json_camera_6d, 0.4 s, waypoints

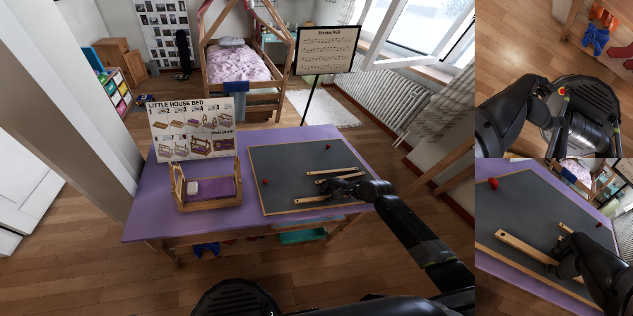R 376 166 744, -12 70 70, -15 -71 68, 17, tips 14 34 125, 22 60 127, 5 71 125, -12 59 122, -28 73 109. L -268 669 643, 76 42 50, 62 -24 -75, 60, tips 15 -9 124, 21 -84 126, 4 -84 125, -12 -85 122, -28 -87 109. Base. Head -8 46. Camera 1437, 0 -69 -72
{"right": {"position": [0.376, 0.166, 0.744], "rotation": [-0.981, 0.026, -0.194, -0.154, -0.713, 0.684], "gripper": 0.017, "thumb": [0.014, 0.034, 0.125], "index": [0.022, 0.060, 0.127], "middle": [0.005, 0.071, 0.125], "ring": [-0.012, 0.059, 0.122], "little": [-0.028, 0.073, 0.109]}, "left": {"position": [-0.268, 0.669, 0.643], "rotation": [0.192, -0.878, 0.439, 0.621, -0.238, -0.747], "gripper": 0.060, "thumb": [0.015, -0.009, 0.124], "index": [0.021, -0.084, 0.126], "middle": [0.004, -0.084, 0.125], "ring": [-0.012, -0.085, 0.122], "little": [-0.028, -0.087, 0.109]}, "base": [0.000, 0.000, 0.000], "head": [-0.139, 0.802]}

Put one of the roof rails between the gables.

{"right": {"position": [0.375, 0.153, 0.730], "rotation": [-0.981, 0.024, -0.193, -0.152, -0.713, 0.685], "gripper": 0.001, "thumb": [0.017, 0.051, 0.119], "index": [0.021, 0.052, 0.125], "middle": [0.005, 0.071, 0.125], "ring": [-0.011, 0.053, 0.119], "little": [-0.027, 0.072, 0.109]}, "left": {"position": [-0.267, 0.669, 0.643], "rotation": [0.191, -0.878, 0.439, 0.620, -0.239, -0.747], "gripper": 0.060, "thumb": [0.015, -0.009, 0.124], "index": [0.021, -0.084, 0.126], "middle": [0.004, -0.084, 0.125], "ring": [-0.012, -0.085, 0.122], "little": [-0.028, -0.087, 0.109]}, "base": [0.000, 0.000, 0.000], "head": [-0.139, 0.802]}
